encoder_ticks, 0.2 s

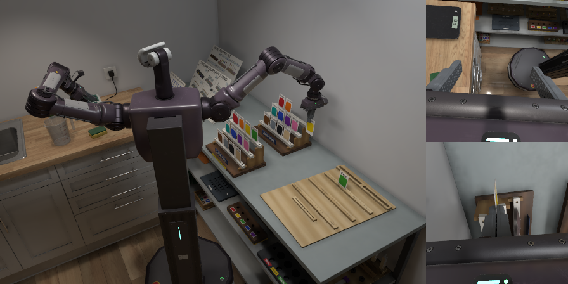R joints -4 133 -55 82 -36 52 64, 240 -704 213, -2 4 -100, -37 93 4, 0. L joints 42 131 -35 117 -54 66 50, 333 379 359, 22 -60 -77, -94 -35 0, 110. Torso joints 778. Base. Camera -1267 -130 1162, 82 -4 -57, -8 -100 -5
2002,3558,1426,2980,1638,2637,2779,0,2530,3534,1649,3383,1436,2794,2613,110,778,0,0,2048

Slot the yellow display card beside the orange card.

1918,3560,1536,2929,1610,2673,2810,0,2530,3534,1648,3383,1436,2795,2613,110,778,0,0,2048
